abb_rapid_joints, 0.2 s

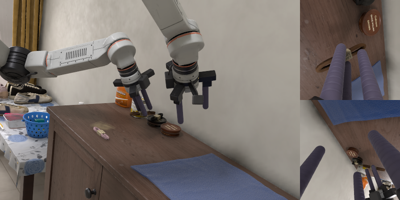R joints 146 21 1 99 18 -24 42, 719 -287 997, 47 27 -84, -73 -41 -54, 86. L joints 57 6 127 83 -11 112 100, 744 -50 905, 52 -4 -86, 85 -8 52, 25. Torso joints 713. Camera 6 -1045 1304, 58 77 -28, 81 -56 15
T_ROB_R: MoveAbsJ [146.4,20.5,1.4,99.5,18.4,-24.3,42.0], vmax, fine, tool0;
T_ROB_R: g_MoveTo 85.8;
T_ROB_L: MoveAbsJ [57.0,6.4,127.0,82.7,-10.9,112.0,99.8], vmax, fine, tool0;
T_ROB_L: g_MoveTo 25.4;
Set_torso [713.4];

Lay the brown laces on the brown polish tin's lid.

T_ROB_L: MoveAbsJ [60.4,4.1,127.6,72.3,-6.4,103.5,100.2], vmax, fine, tool0;
T_ROB_L: g_MoveTo 21.2;
